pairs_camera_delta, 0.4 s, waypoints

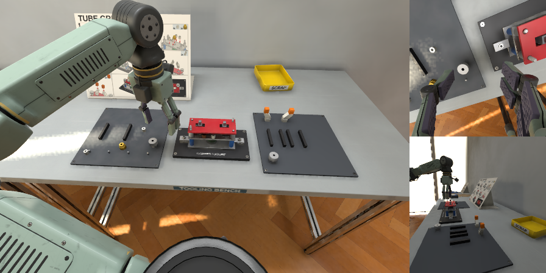R -122 -40 533, 0 68 73, 91 30 -28, 73. Base. Camera 1319, 0 -68 -73

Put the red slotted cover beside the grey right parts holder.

position x=+90 y=-21 z=-15 rotation rx=+0.2 ry=+29.1 rz=+31.6 | base forward=+0 left=+0 turn_left=+0.0
